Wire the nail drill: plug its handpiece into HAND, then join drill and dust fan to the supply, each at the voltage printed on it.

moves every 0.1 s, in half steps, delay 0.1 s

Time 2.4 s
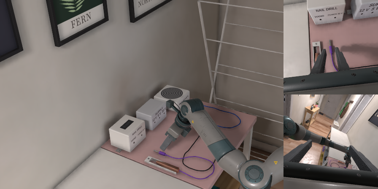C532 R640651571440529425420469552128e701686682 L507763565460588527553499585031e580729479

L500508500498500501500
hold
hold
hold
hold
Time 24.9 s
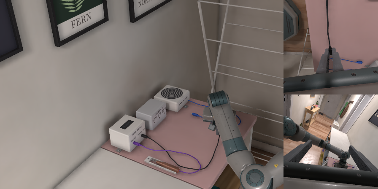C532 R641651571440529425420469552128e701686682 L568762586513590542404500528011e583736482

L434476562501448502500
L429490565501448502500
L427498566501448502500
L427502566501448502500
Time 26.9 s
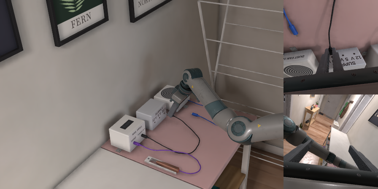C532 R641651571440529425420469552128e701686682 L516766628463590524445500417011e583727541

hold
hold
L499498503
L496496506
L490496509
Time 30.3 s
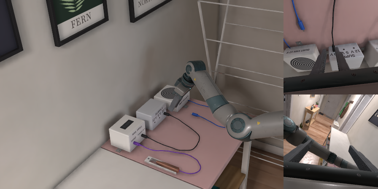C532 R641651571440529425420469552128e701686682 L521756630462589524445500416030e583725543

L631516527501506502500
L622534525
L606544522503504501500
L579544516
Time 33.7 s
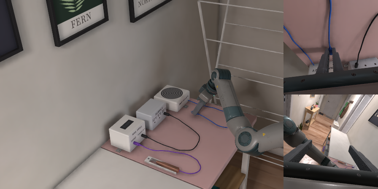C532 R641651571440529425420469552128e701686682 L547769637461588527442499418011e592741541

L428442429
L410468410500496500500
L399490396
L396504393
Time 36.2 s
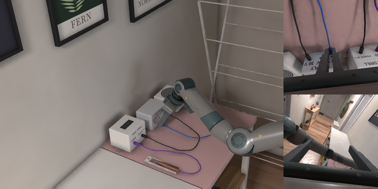C532 R641651571440529425420469552128e701686682 L504766610460588525446500416011e580730527

L493496511
L489496512
L485496511
L481496513
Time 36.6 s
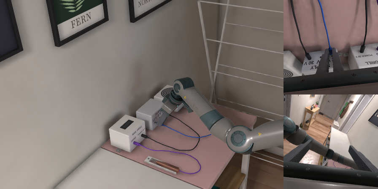C532 R641651571440529425420469552128e701686682 L503766612460588526446500416011e580729529

L476496516
L475496519
L476496518
hold
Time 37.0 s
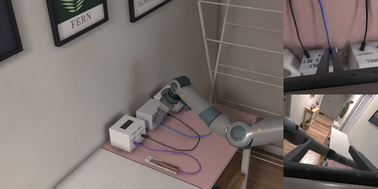C532 R641651570440529425420469552128e701686682 L500766613462589524446500416011e580725533

hold
L483496512
hold
hold
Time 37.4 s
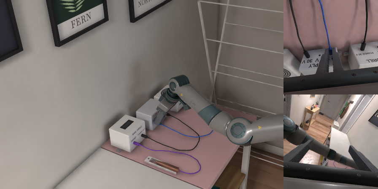C532 R641651570440529425420469552128e701686682 L500766613463590523446500416011e580724535

L492496507
L499496503
L503496501
L503496501
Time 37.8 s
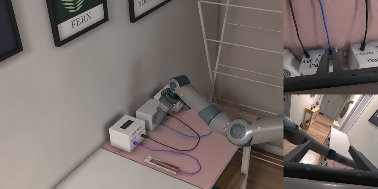C532 R641651571440529425420469552128e701686682 L500766613462589524446499416011e580725534

hold
L503496501503502503519
hold
L503496501
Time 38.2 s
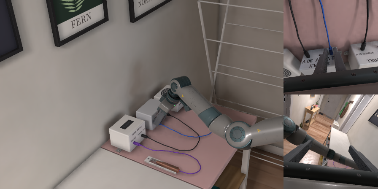C532 R640651571440529425420469552128e701686682 L500766613461588525446500416030e580726532

hold
L504494499
L509480495
L516464491500500500504
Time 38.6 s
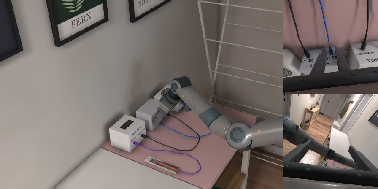C532 R641651571440529425420469552128e701686682 L500766613460588526445500416030e580727532

L530438482e487486479
L544418473500500500530
L561402461
L579396451500500500531
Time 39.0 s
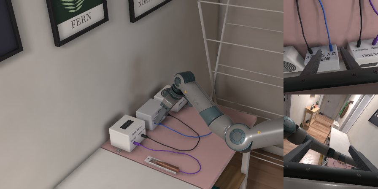C532 R641651571440529425420469552128e701686682 L505756610460588526445500416064e578726528

L591396443
L596398439499500498525
L591402439
L585410445499500498509e481468454
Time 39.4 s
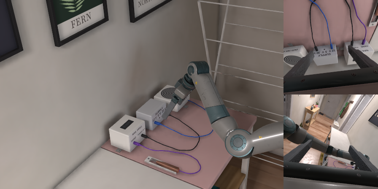C532 R641651571440529425420469552128e701686682 L518740602460588526445500416119e576726519

L569428454e476456453
L554446466e477450455
L535470478e484464471
hold
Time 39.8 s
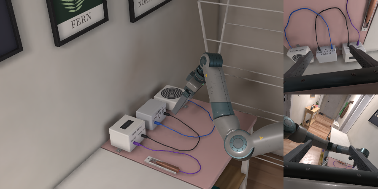C532 R641651571440529425420469552128e701686682 L528730595459588526446500416128e573721511

hold
L504496499
hold
hold
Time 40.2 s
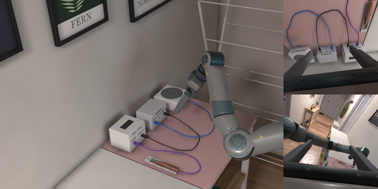C532 R640651571440529425420469552128e701686682 L530729594460588526445500416128e572718509

hold
hold
hold
hold
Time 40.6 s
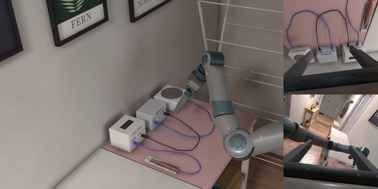C532 R641651571440529425420469552128e701686682 L530728594460588526445500416128e572718509

hold
hold
hold
hold
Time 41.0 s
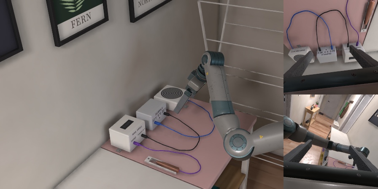C532 R641651571440529425420469552128e701686682 L530728594460588526445500416128e572718509

done
